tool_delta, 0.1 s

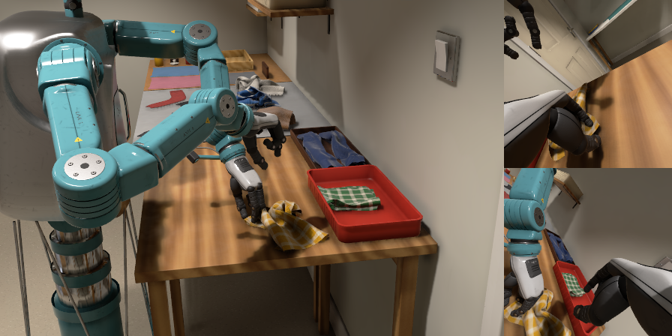R 24 412 1105, 24 94 25, 65 -34 68, 17, tips 15 25 124, 16 69 126, 6 44 74. L -27 587 1187, 5 100 -7, -64 8 76, 9, tips 15 -29 124, 15 -63 126, 6 -44 74. Base. Camera 603, -1 37 93, 100 3 0

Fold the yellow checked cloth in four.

R500500500500500500501t500500500i500500500m500500500 L500498501500500500494t500496500i500507500m500500500
